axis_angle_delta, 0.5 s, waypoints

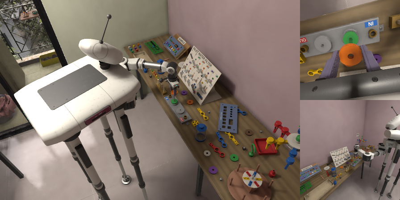R 642 5 152, 1 0 -100, 31 95 0, 46. Base. Camera -228 -919 1334, 41 58 -70, 76 -65 -10

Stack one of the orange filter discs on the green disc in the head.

position: 0.0 0.1 -3.4; rotation: 0.99 0.10 0.01 0.5; gripper: 3.6
base: 0.0 0.0 0.0
